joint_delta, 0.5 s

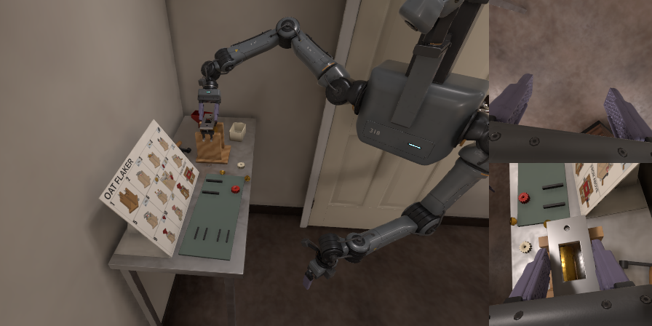R joints 18 122 -53 85 -14 59 -109, 369 -676 1050, 51 39 -77, 61 -79 0, 55. L joints 14 -9 -25 76 -24 -90 122, 461 -9 655, 2 -4 -100, -95 30 -3, 94. Torso joints 353. Base. Camera 1025 130 1623, -58 -52 -63, -67 74 0

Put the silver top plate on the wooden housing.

R499483487501509484492487 B500500500
